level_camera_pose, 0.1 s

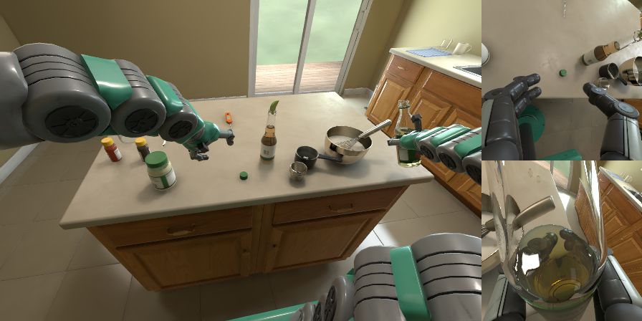R 595 444 616, 28 51 82, 92 -38 -8, 4, tips 0 -17 142, 12 2 141, -12 6 142. L -70 369 463, 24 79 56, 91 -38 15, 65, tips 0 42 145, 12 -41 147, -12 -40 147. Camera 584, 0 67 74, 100 0 0
R649611404528551582592462492004t500500500i500500500m500500500 L482592366524579556591462515065t500500500i500500500m500500500

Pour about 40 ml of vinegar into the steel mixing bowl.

R644612400533559574588452499000t500524490i500488495m500485493 L482592366524579557591462515066i500499500
